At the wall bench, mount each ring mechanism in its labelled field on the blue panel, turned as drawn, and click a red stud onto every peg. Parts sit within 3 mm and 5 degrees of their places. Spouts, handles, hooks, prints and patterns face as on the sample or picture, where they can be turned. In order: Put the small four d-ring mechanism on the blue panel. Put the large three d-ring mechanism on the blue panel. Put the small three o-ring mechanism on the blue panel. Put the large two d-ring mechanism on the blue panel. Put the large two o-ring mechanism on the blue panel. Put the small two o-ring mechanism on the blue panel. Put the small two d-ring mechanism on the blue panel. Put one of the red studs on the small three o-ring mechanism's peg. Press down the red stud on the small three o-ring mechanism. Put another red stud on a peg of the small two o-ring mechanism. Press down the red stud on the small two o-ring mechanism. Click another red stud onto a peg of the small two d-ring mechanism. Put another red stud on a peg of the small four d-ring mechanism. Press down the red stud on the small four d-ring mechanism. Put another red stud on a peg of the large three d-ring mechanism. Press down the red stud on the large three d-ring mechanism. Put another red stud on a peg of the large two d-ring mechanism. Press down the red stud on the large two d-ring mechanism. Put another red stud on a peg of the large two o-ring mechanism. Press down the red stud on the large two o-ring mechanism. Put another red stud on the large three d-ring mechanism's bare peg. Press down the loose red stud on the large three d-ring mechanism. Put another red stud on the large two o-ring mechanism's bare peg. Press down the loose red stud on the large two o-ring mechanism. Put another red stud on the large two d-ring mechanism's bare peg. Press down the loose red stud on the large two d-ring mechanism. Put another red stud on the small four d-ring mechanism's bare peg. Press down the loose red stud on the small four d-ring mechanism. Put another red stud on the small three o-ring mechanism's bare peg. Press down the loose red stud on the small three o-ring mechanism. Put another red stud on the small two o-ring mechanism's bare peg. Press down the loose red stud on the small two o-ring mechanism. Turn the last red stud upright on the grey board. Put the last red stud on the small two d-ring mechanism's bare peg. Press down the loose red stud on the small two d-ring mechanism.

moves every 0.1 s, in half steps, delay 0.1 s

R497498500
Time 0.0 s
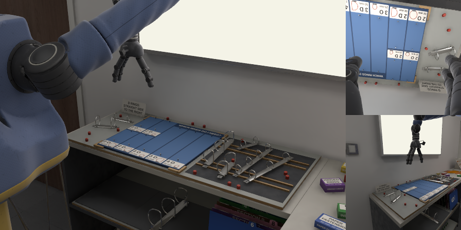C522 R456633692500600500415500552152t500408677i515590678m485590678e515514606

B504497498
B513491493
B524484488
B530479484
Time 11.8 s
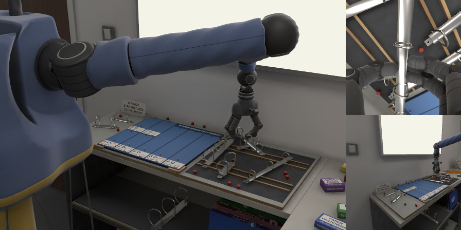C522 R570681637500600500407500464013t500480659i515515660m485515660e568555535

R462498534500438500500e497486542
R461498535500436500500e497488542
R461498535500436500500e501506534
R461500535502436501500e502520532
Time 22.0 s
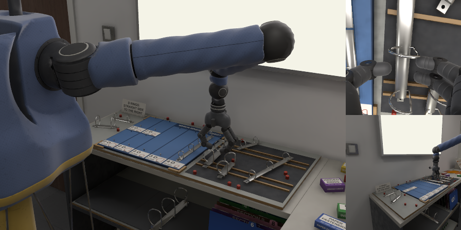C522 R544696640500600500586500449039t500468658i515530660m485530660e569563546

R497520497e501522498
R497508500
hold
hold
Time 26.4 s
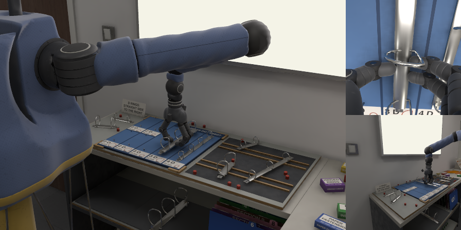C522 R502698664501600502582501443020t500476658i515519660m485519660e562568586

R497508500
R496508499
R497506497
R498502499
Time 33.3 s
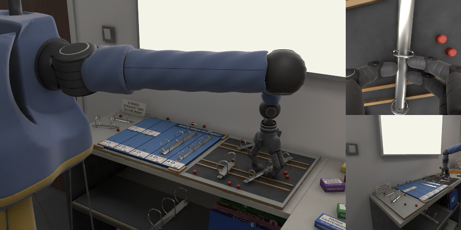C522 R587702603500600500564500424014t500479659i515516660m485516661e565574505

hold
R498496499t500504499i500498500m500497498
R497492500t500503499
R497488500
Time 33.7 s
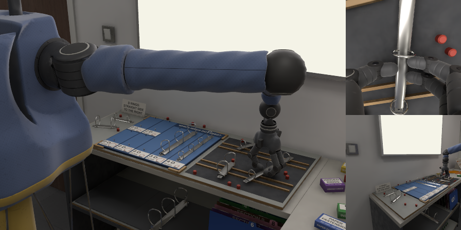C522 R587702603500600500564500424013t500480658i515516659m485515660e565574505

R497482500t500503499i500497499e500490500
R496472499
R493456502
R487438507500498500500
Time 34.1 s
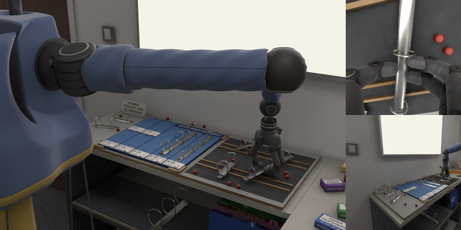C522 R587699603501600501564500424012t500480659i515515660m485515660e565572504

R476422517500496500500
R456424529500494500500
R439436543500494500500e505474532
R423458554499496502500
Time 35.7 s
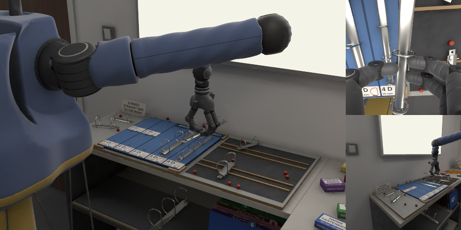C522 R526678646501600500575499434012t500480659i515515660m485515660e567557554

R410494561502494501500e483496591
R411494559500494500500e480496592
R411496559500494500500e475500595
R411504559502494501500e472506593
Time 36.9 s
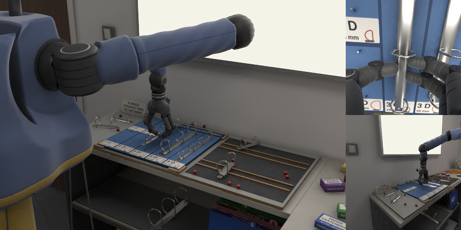C522 R484695676500600500582500443012t500480659i515515660m485515660e553566606

R497502500
hold
hold
R496498499500498500500
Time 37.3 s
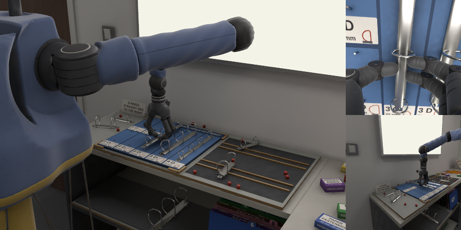C522 R483697677500600501582500443012t500480659i515515660m485515660e553568606

R496500499500496500500
hold
R498500499
R498502499
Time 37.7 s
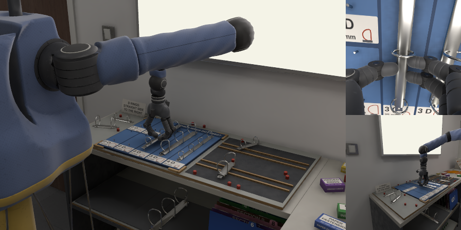C522 R483697676500600501583500444012t500480659i515515660m485515660e553568606

R497506500
R497508500
R497508500
R497508500
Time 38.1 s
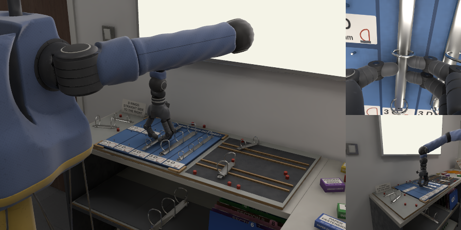C522 R483699676500600500583500444012t500480659i515515660m485515660e553569607

R498508499
R498506499
R498502499
R498496499
hold
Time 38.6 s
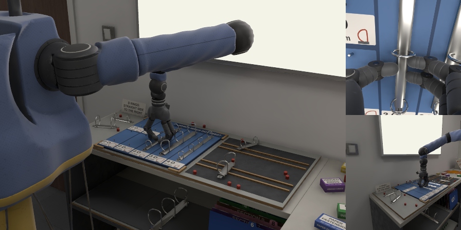C522 R483701676500600501583500444012t500480659i515515660m485515660e553571607

R497498500
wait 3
Rt500502499i500498499m500499500
Rt500501500i500499500m500499500
Rt500499500i500501500m500501500
Rt500497500i500503500m500503500
Rt500495500i500505500m500505500
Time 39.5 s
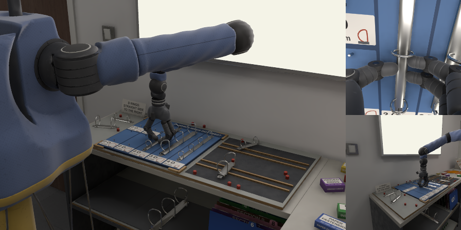C522 R483701677500600501583500444013t500480659i515516660m485515660e553571607

Rt500495500i500505500m500505500
Rt500496500
Rt500497500
Rt500499500
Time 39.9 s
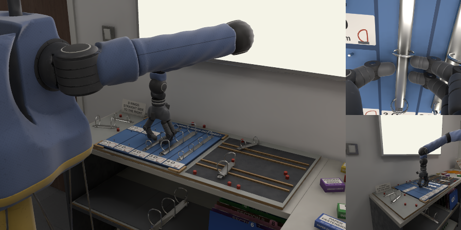C522 R483701677500600501583500444024t500474659i515521660m485520660e553571607

Rt500501500
R498492499t500502500
R498482499
R497470500i500501500m500502500
R497458500t500501500
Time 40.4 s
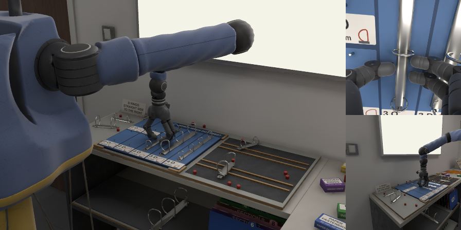C522 R484700676500600501583500444023t500475659i515521660m485520660e553570606

R497452500
R496458499
R497470500
R497484500
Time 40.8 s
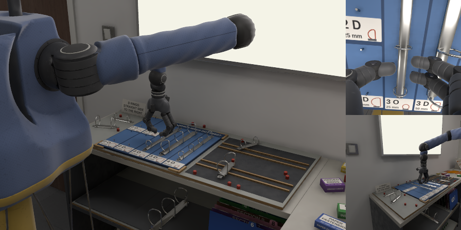C522 R483691676500600501583500444024t500476659i515522660m485522660e553565605

hold
hold
R506478492499506502500t500497500i500504500m500503500
R515460481499514502500t500489500i500512500m500512500
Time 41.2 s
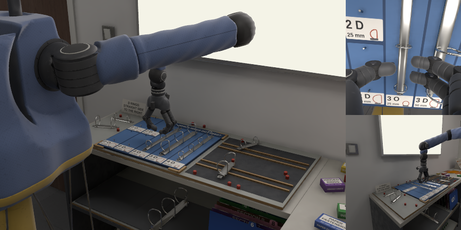C522 R483689677500600501583500444024t500476659i515522660m485522660e553564605

R529458467497524503500t500486506i500520511m500519511e523480446
R542468454495530506500t500480516i500519516m500519516e524464432
R550476448495534506500t500474516i500523514m500524514e526464423
R551482449497534507500t500480510i500517507m500518507e528482415
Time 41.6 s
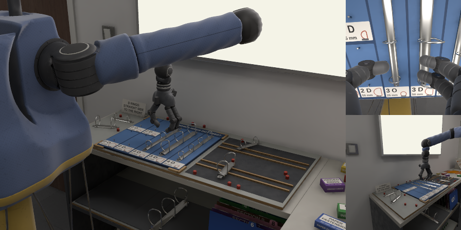C522 R490682670497600499572501431058t500460666i515541671m485541671e557558594

R551488446497534507500
R554492443497534507500m500504501
R552490445498534506500
R551492446498534506500
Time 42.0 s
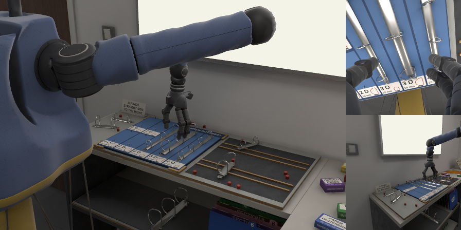C522 R502679658491600499552503415095t500440677i515557678m485558678e564556574

R551492446499534507500e519514397
R552492445499534507500e515512392
R552492445499534507500e510518395
R551492443499534507500e506522394
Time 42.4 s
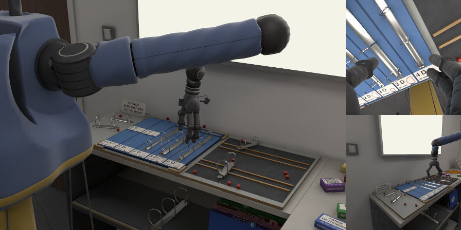C522 R514678646485599501528505404095t500440677i515558678m485558678e568559551

R550490445501534508500e501522390
R550492445502532507500e497524389
R552492445502532507500e491522393
R552492445502534507500
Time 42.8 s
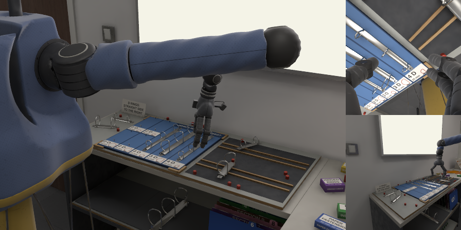C522 R525676634480598507502507400095t500440677i515558678m485558678e568563527

R552492445503534505500
R550492445503534505500
R550492445503534505500
R551494443503534505500
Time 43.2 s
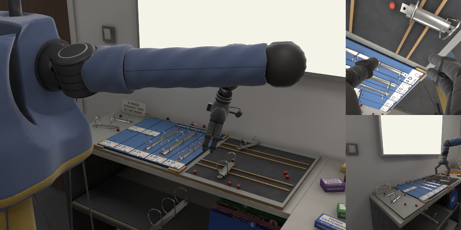C522 R537675622478596515476509403095t500440677i515558678m485558678e565569503

R548498446503532505500
R545504451505530504500
R532510464503520503500
R518512478502510501500
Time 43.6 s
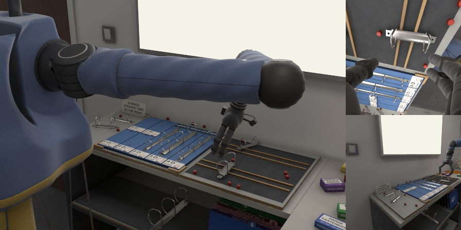C522 R549675610478595524452511413095t500440677i515558678m485558678e558576484

R506506492
hold
hold
R498512499
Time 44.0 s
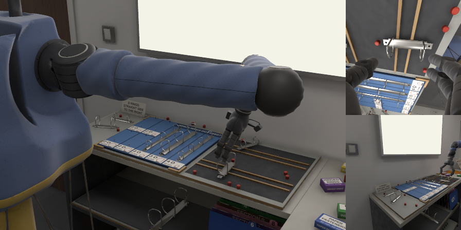C522 R551677607478594525448511415095t500440677i515558678m485558678e556577480

R498528499
R498536499500502500500
R497536500
R496528499
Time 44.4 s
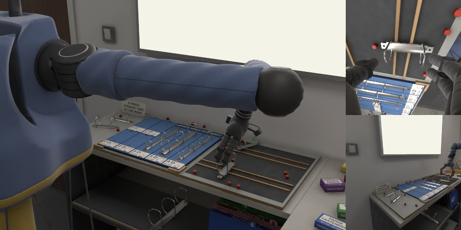C522 R552683607479594525448511415095t500440676i515558678m485558678e557578481

R496518499
R497508497
hold
hold
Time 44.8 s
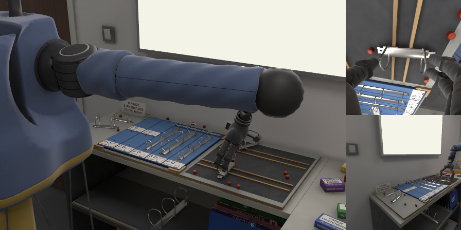C522 R551688607479594525448511415095t500440676i515558678m485558678e557579481

hold
Rt500509500i500491500m500492500
Rt500513498i500487498m500488500
Rt500512497i500488497m500488497
Rt500501501i500499501m500499500
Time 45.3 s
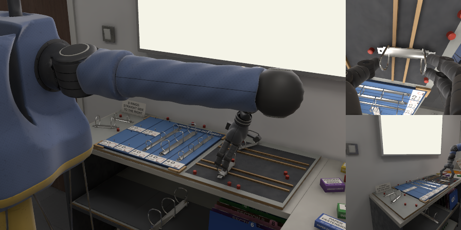C522 R551688607479594525448511416081t500448676i515551677m485552678e557579481

Rt500503501i500498501m500499500
Rt500506501i500497501m500498501
R497496500t500507500i500494500m500494500
R497494500t500507500
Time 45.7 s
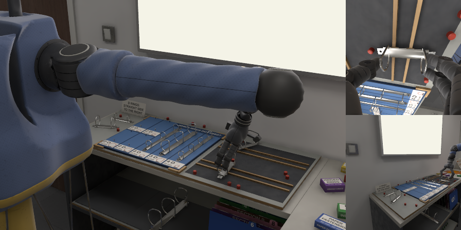C522 R551688607479594525448511416080t500448676i515551677m485552678e557579481

R497490500i500493500
R497486500
R497480500m500494500
R497472500
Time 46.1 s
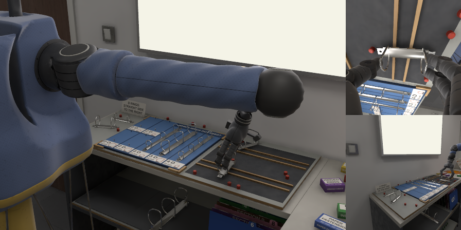C522 R551687607479594525448511416079t500449677i515550678m485551678e557579481

R496462502
R492450504
R485442509
R475438518498502499500
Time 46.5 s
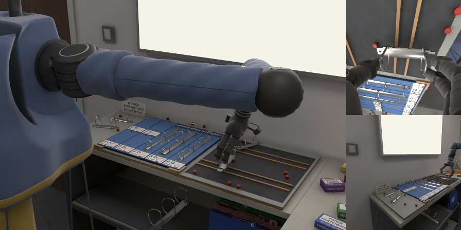C522 R551679608479594526448511416079t500449677i515550678m485551678e556578480

R463444527
R453454536e513480528
R442468543e517478537
R437482549502502501500e516482544
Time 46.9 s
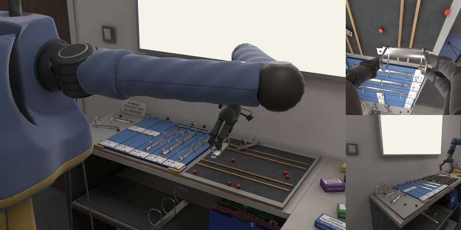C522 R544668613480595525447511416079t500449677i515550678m485551678e558575484

R434494550e518486545
R434498547500502500500
R434500547
R434500550
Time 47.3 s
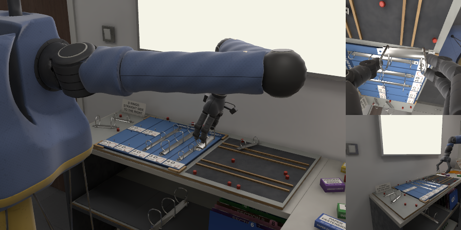C522 R530666624480595525446511417079t500449677i515550678m485551678e563570496

R433498551502502501500e516486559
R433498548e513486567
R433498548e513486567
R435500548502502501500
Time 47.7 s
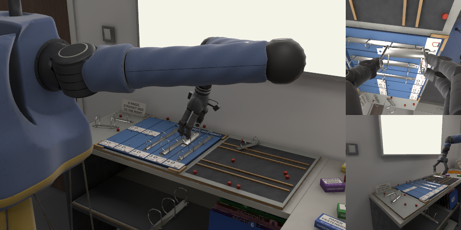C522 R516667635480595526445511417079t500449677i515550678m485551678e566567512

R434500550
R433500548
R433498548500502500500
R434500547e503488579
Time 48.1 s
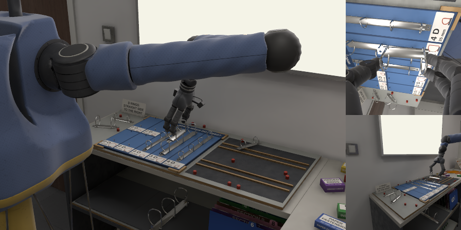C522 R502668646480595526444511418079t500449677i515550678m485551678e569565531

R434500550
R434498550
R435500548502502501500
R435500548e489498581
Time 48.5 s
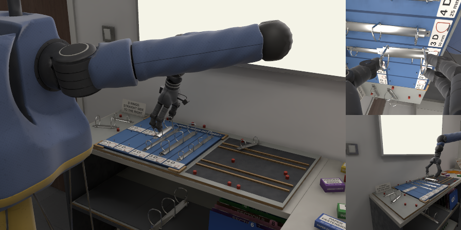C522 R488668657481595526443511419079t500449677i515550678m485551678e568562552

R434500547500502500500e485494588
R433500548e482496589
R434508550e481504585
R437516547503502500500e479514581
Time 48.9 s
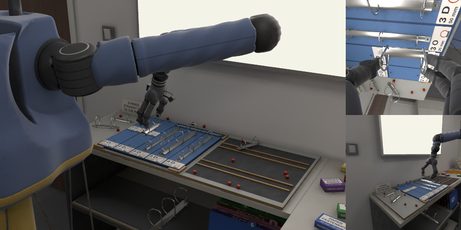C522 R474669668481595526442510419079t500449677i515550678m485551678e565560573

R445524540e480518569
R455534530
R468538521500502500500
R480536512
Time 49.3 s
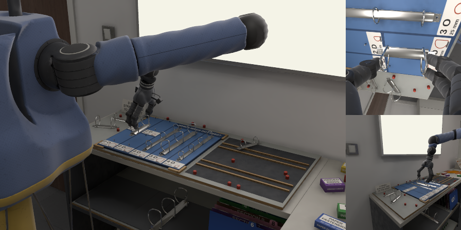C522 R462675677481595527441511420079t500449677i515550678m485551678e560563590

R491532505
R496524502
R496514499
R496506499
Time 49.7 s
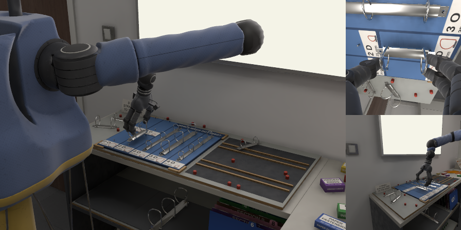C522 R460682679482595527440511421079t500449677i515550678m485551678e558569594

hold
hold
hold
R497498500
R497502500496500502500
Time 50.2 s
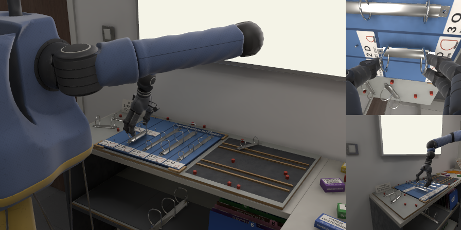C522 R460683679481594527440511421079t500449677i515550678m485551678e558570595

R497506500
R497508500
R497508500500502500500
R498508499
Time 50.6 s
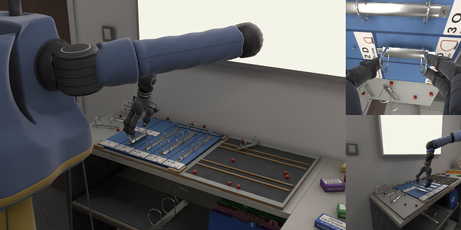C522 R460685679481595525440509421079t500449677i515550678m485551678e558571595

R498508499
R496508499e500502500
R496508499e500502500
Re502506494
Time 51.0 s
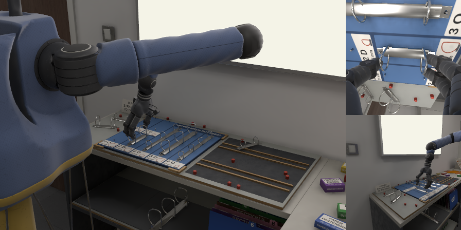C522 R460688679481595525440509421079t500449677i515550678m485551678e558572596

hold
hold
hold
Rt500504500i500497500m500497500
Rt500501500i500499500m500499500
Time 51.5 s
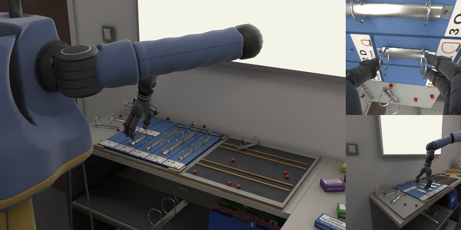C522 R460688679480595525439509421079t500449677i515550678m485551678e558572596

Rt500499500i500501500m500501500
Rt500498500i500503500m500503500
Rt500496500i500504500m500504500
Rt500494500i500507500m500506500
Rt500494500i500506500m500505500
hold
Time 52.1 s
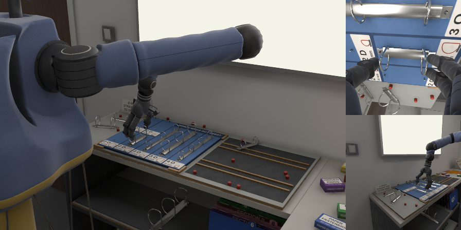C522 R460688679481595525439509421091t500443677i515556678m485556678e558572596

hold
hold
R497494500
R497484500
R498474499
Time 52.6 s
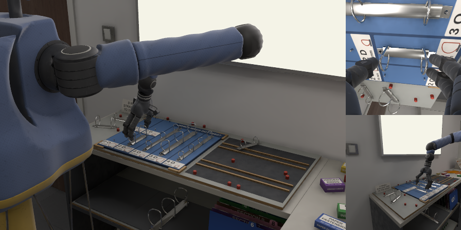C522 R460687679481595525439509421095t500440677i515558678m485558678e558572596

R498468499
R497472500
R497484500
R497494500
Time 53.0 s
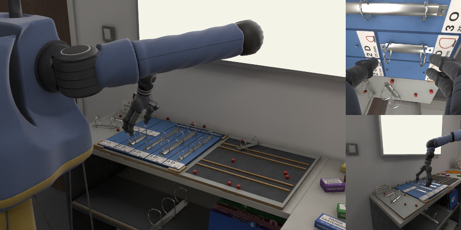C522 R460682679481595526439509421095t500440677i515558678m485558678e558569595

hold
hold
R491482505500506500500
R480466515499514502500
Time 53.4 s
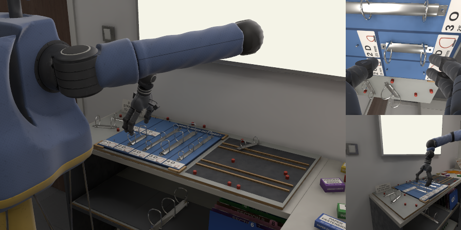C522 R460681679481595526439509421095t500440677i515558678m485558678e558568595

R466466529497522500500e480476543
R456476542498530499500e466478568
R450488547500534500500e462492572
R450498547499536502500e461502571
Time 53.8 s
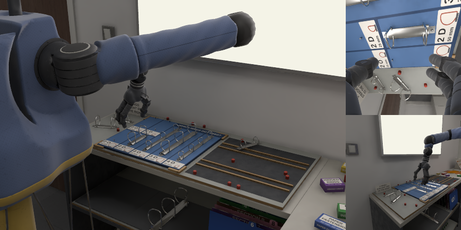C522 R452676686485595528425508434095t500440677i515558678m485558678e553563605

R452500546499534502500e453498575
R450502547500534500500
R450502547500534500500
R450504547502534501500
